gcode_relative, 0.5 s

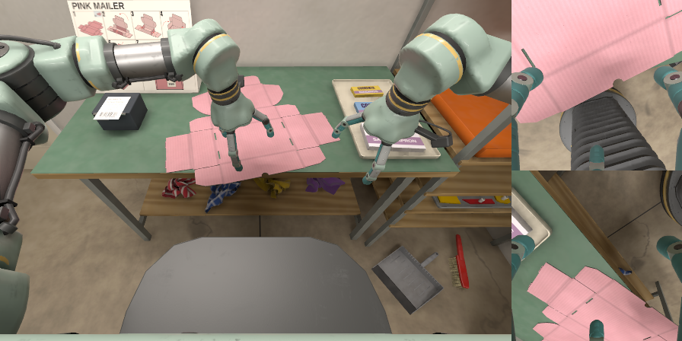R 454 -249 147, 20 -2 -98, -36 93 -9, 131, tips 0 -75 148, 63 37 148, -63 37 148. L 506 30 115, 9 -18 -98, 33 -92 20, 122, tips 0 71 149, 59 -34 150, -59 -34 150. Base. Head 0 52. Camera 102 0 525, 61 0 -79, 0 -100 0

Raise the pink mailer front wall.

T1 G91 G1 X118.8 Y43.0 Z-15.2 A-7.1 B-12.2 C25.9 S119.8
T1 M100 (thumb) 0.0 7.1 -0.3
T1 M100 (index) -6.6 -3.4 0.0
T1 M100 (middle) 6.7 -3.4 0.0
T2 G91 G1 X61.4 Y61.6 Z-3.4 A-13.8 B-1.3 C22.9 S121.8
T2 M100 (thumb) 0.0 -2.6 -2.7
T2 M100 (index) 1.9 -1.4 -2.8
T2 M100 (middle) -1.9 -1.4 -2.8
